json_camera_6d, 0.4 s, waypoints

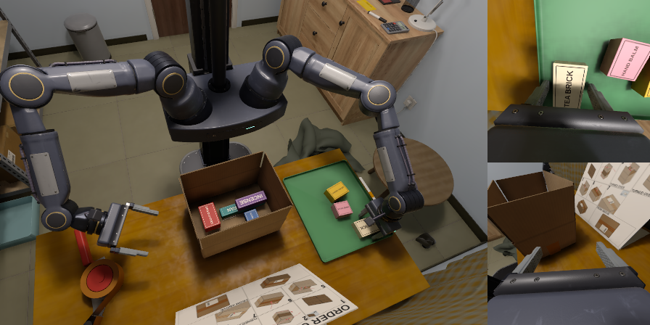R -274 203 752, 87 31 38, -7 85 -53, 108. L 453 228 942, -7 52 85, -34 -81 47, 76. Base. Camera 918, 7 -52 -85
{"right": {"position": [-0.274, 0.203, 0.752], "rotation": [0.483, -0.433, -0.761, -0.072, 0.846, -0.528], "gripper": 0.108}, "left": {"position": [0.453, 0.228, 0.942], "rotation": [-0.937, 0.258, -0.236, -0.342, -0.813, 0.471], "gripper": 0.076}, "base": [0.000, 0.000, 0.000]}

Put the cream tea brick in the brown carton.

{"right": {"position": [-0.274, 0.203, 0.751], "rotation": [0.483, -0.434, -0.761, -0.072, 0.846, -0.528], "gripper": 0.108}, "left": {"position": [0.452, 0.228, 0.942], "rotation": [-0.937, 0.258, -0.236, -0.342, -0.814, 0.469], "gripper": 0.070}, "base": [0.000, 0.000, 0.000]}
